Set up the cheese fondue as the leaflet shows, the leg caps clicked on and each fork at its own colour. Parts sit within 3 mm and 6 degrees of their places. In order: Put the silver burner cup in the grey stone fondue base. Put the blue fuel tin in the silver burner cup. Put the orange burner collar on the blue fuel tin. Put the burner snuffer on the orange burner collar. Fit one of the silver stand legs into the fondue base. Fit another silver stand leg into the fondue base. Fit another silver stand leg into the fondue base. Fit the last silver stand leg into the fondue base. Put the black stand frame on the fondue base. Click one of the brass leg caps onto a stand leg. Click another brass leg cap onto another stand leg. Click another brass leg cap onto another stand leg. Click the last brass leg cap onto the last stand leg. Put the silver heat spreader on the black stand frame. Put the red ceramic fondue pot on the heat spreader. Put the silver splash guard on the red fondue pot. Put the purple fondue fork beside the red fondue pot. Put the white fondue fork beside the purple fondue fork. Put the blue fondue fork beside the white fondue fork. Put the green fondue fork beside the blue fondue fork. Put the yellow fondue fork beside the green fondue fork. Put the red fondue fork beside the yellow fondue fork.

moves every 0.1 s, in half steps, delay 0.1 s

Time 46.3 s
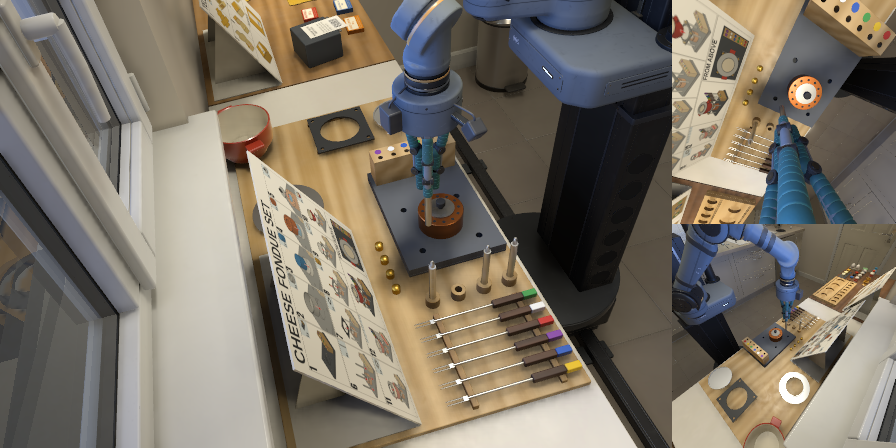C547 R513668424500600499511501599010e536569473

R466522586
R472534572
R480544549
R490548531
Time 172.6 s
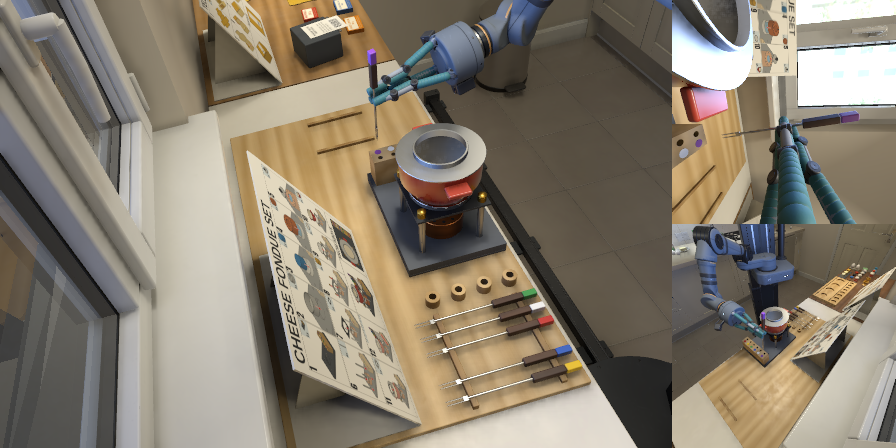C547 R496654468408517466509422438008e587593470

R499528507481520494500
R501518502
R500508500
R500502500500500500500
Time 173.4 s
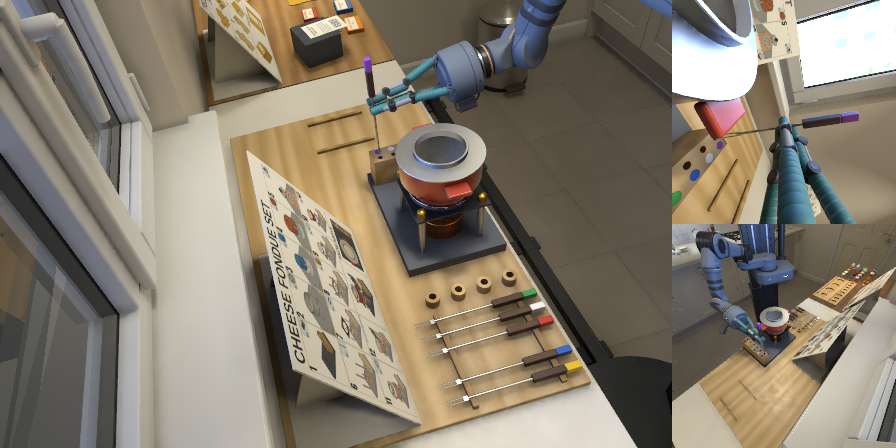C547 R496661471404516477498415448008e584596470

R502506499
R504512500499498503500
R504518500
R503524501
R500530500
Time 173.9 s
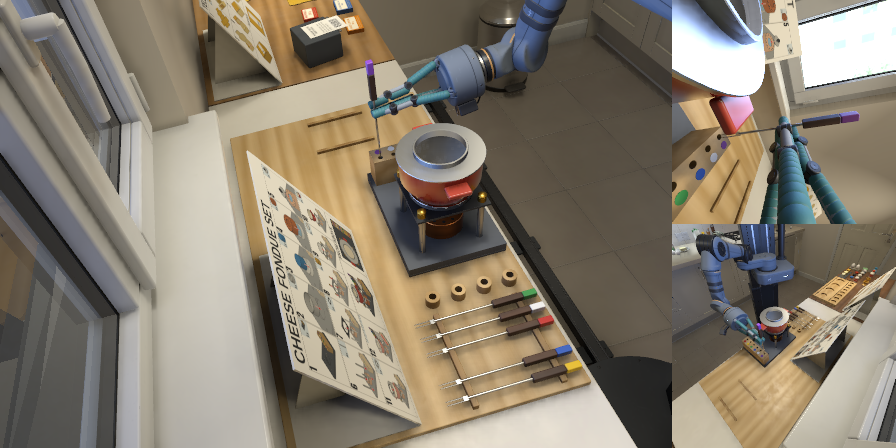C547 R497663471404515476499414448008e584599471

R499536498
R499542498
R500546500
R500542500
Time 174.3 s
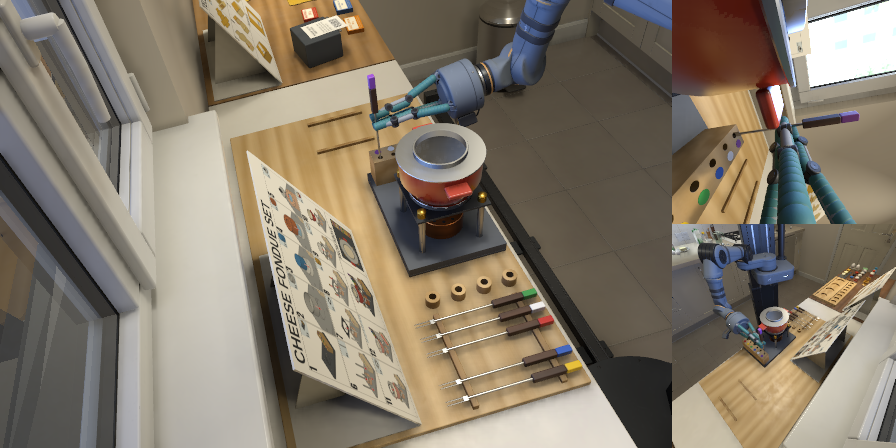C547 R496671470404515476499414448008e582606472

R500536500
R500526500e502524499
R500516500
hold
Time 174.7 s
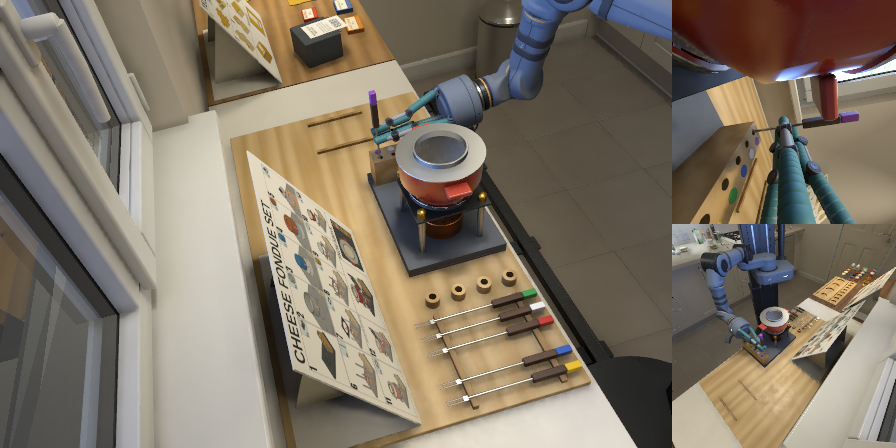C547 R496679471404515476500414449008e581613474

R500502500
hold
hold
R499502498500498500515
hold
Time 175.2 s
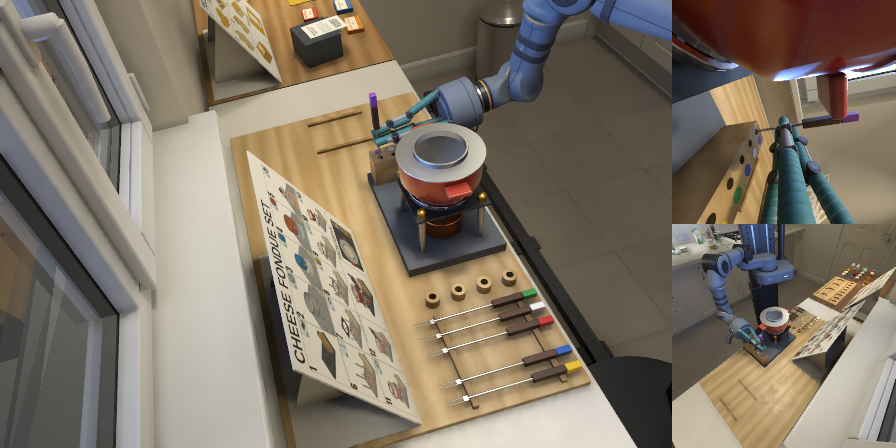C547 R496680471404515476499414448008e581614473

hold
hold
hold
hold
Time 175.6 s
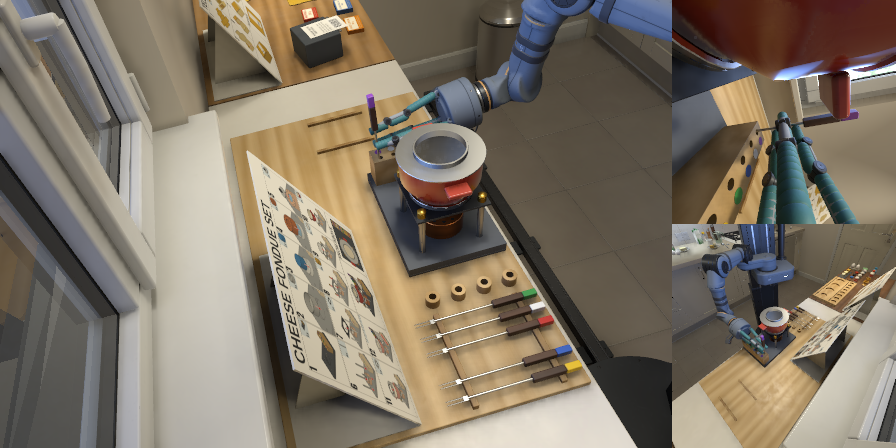C547 R496680470404515476500414448023e581614474

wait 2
R513498505
R528496511
R545492514
R552488515503498501500
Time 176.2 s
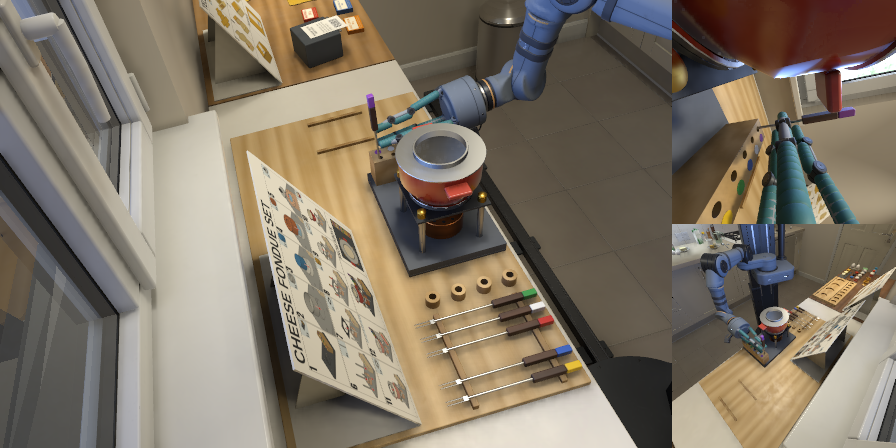C547 R499680471404515476500414448023e583613475

R535482507511488504500
R511472499521478505500
R499458494525474506500
R501446493525474506500
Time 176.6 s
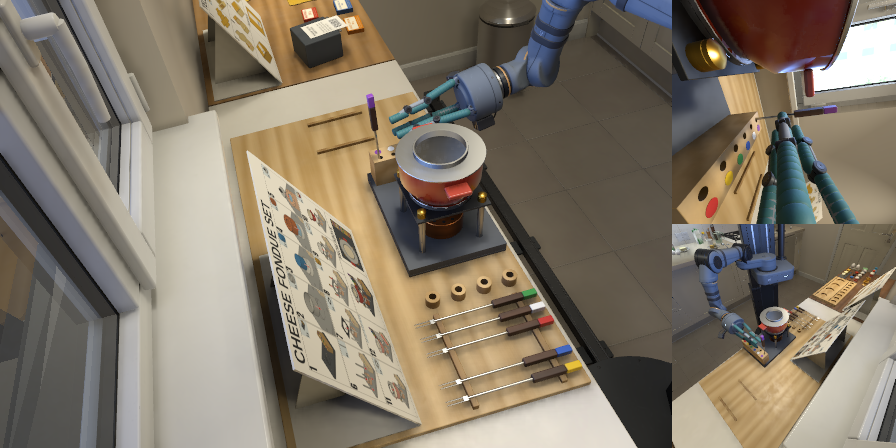C547 R507676473405515471504417444023e590610477

R503438487525472506500
R502438481525472506500
R501440475524474508500
R501442470524474508500
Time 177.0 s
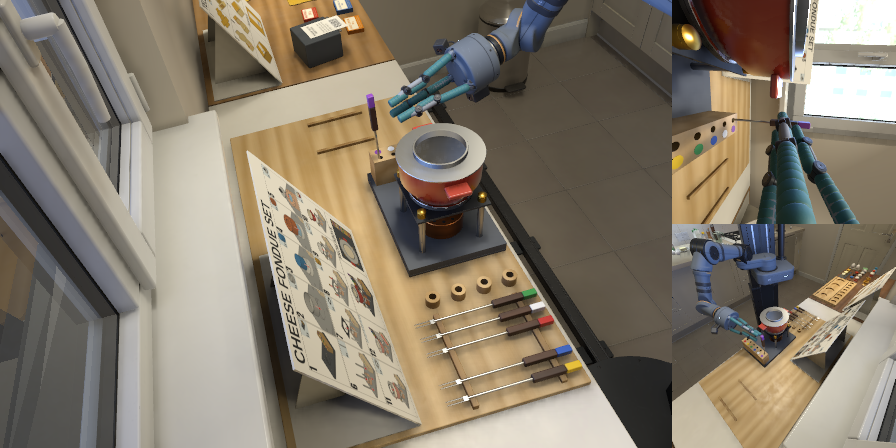C547 R507663470413520454522432430023e592601476

R504446462526472507500
R504452458526472507500
R505460451523474506500e502470472
R505466446523474506500
